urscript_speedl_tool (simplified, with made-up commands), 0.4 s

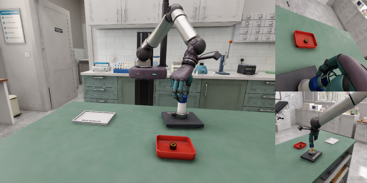R 189 176 598, 1 100 0, -74 1 -67, 28, tips 16 24 124, 24 68 125, 6 67 125, -10 43 55, -22 42 51. Camera 1131, 0 25 97, 100 -1 0

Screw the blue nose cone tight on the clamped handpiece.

speedl(in_tool([-0.001, 0.000, 0.002, 0.00, 0.00, 1.67]), a=5)
rq_move(220)
set_thumb([0.000, 0.000, 0.000])
set_index([0.000, 0.003, 0.000])
set_middle([0.000, 0.000, 0.000])
set_ring([0.000, 0.000, 0.000])
set_little([0.000, 0.000, 0.000])
